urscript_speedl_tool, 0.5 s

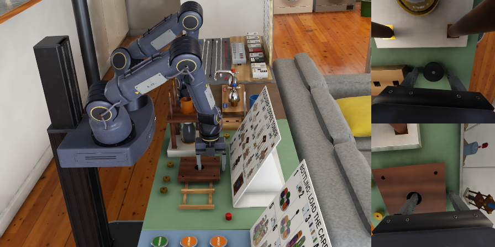R 35 908 1370, 0 100 0, 100 0 -8, 80. L -52 915 1728, 0 100 1, -98 0 20, 72. Base. Camera 933, -3 46 89, 100 7 0

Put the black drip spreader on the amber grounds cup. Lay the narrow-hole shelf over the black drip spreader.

speedl(in_tool([0.001, -0.001, 0.000, 0.00, 0.00, -0.02]), a=5) # right
rq_move(135) # right
speedl(in_tool([0.001, 0.000, 0.001, 0.00, 0.00, 0.00]), a=5) # left
rq_move(162) # left
set_base([0.000, 0.000, 0.000])
